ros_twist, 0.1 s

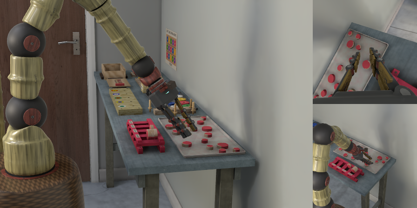R 577 -103 81, 43 -44 -79, -90 -26 -35, 30. Base. Camera -275 -1408 600, 47 84 -27, 88 -48 1

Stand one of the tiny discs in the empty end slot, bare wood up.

twist: {linear: {x: 0.073, y: -0.058, z: -0.020}, angular: {x: 0.70, y: 0.25, z: -0.87}}
gripper: {position: 0.030}
cmd_vel: {linear: {x: 0.000, y: 0.000}, angular: {z: 0.00}}
